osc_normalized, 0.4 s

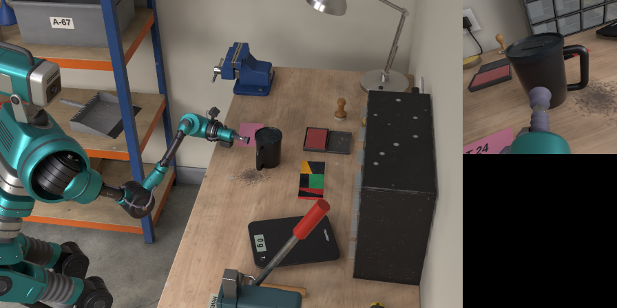R 628 -285 945, 54 -84 -8, -84 -55 0, 40. Camera -248 -1618 2134, 41 67 -61, 83 -55 -5

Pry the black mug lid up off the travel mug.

[0.069, -0.107, 0.005, 0.007, -0.011, -0.014, -1.00]
